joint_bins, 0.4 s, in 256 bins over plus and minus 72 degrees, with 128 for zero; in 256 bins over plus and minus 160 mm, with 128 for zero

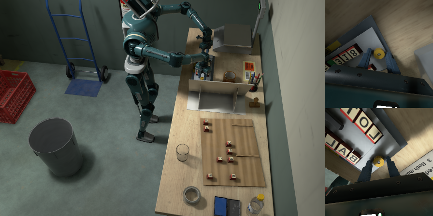R joints 93 23 -116 79 -83 65 -4, 523 -126 50, 1 0 -100, 85 -52 1, 39. L joints 83 32 -101 80 87 -74 6, 525 169 50, 0 0 -100, 68 73 0, 39. Torso joints 499. Base. Camera 520 -1734 1560, -13 64 -76, 99 17 -3

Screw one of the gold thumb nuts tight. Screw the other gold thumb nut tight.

126 128 131 128 126 130 43 90 128 128 127 128 129 128 212 91 129 128 128 128
